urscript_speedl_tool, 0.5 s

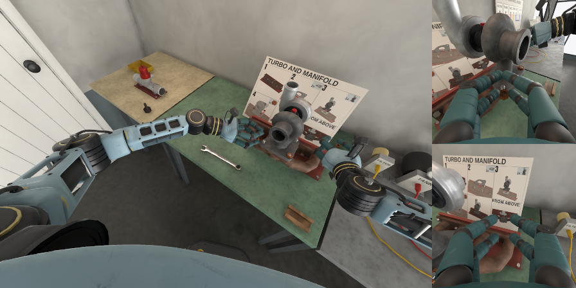R 381 432 307, 31 38 87, 94 0 -34, 18, tips 19 -18 131, 19 17 131, -19 17 131, -19 -17 131. L 145 440 357, 97 24 -5, -5 0 -100, 0, tips 19 4 131, 19 -9 131, -19 -15 131, -19 15 131. Base. Head 11 54. Camera 632, 0 81 59, 100 0 0

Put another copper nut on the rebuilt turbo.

speedl(in_tool([0.000, 0.000, 0.000, 0.00, 0.00, 0.00]), a=5) # right
rq_move(212) # right
set_thumb([0.000, 0.000, 0.000]) # right
set_index([0.000, 0.000, 0.000]) # right
set_middle([0.000, 0.000, 0.000]) # right
set_ring([0.000, 0.000, 0.000]) # right
speedl(in_tool([0.005, -0.005, 0.049, 0.00, 0.00, 0.00]), a=5) # left
rq_move(255) # left
set_thumb([0.000, 0.000, 0.000]) # left
set_index([0.000, 0.000, 0.000]) # left
set_middle([0.000, 0.000, 0.000]) # left
set_ring([0.000, 0.000, 0.000]) # left
set_base([0.000, 0.000, 0.000])
set_head([0.00, 0.00])
